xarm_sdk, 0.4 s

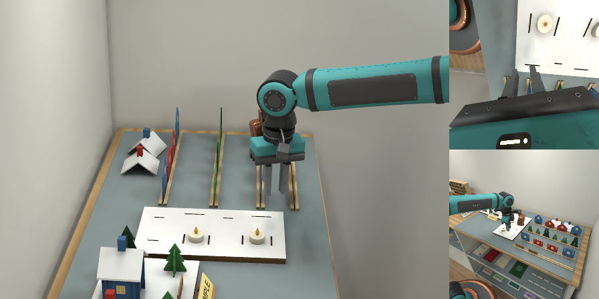R 478 -266 104, 1 1 -100, 100 6 1, 24. Base. Camera 916 1109 893, -21 -88 -44, -98 22 2
arm.set_servo_cartesian([478.3, -265.9, 104.4, 179.6, -0.3, 93.7])
arm.set_gripper_position(186)
base.move(0.0, 0.0, 0.0)

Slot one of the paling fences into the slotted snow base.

arm.set_servo_cartesian([415.4, -345.6, 93.6, 180.1, -0.1, 83.2])
